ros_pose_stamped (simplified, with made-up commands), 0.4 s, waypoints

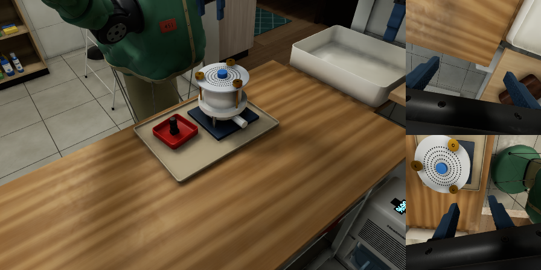R 475 -118 293, 1 1 -100, -97 -22 -1, 50. L 885 55 322, 0 0 -100, 0 100 0, 110. Camera 1071 -659 604, -56 46 -69, 67 74 -5
right_pose: {position: {x: 0.4746, y: -0.1179, z: 0.2932}, orientation: {x: -0.782, y: 0.623, z: -0.002, w: 0.006}}
right_gripper: {position: 0.0501}
left_pose: {position: {x: 0.8848, y: 0.0549, z: 0.3216}, orientation: {x: 0.000, y: -1.000, z: -0.001, w: 0.000}}
left_gripper: {position: 0.1100}

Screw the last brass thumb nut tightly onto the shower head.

right_pose: {position: {x: 0.4671, y: -0.1204, z: 0.2960}, orientation: {x: -0.782, y: 0.623, z: -0.001, w: 0.003}}
left_pose: {position: {x: 0.8857, y: 0.0548, z: 0.3206}, orientation: {x: 0.000, y: -1.000, z: -0.002, w: 0.001}}
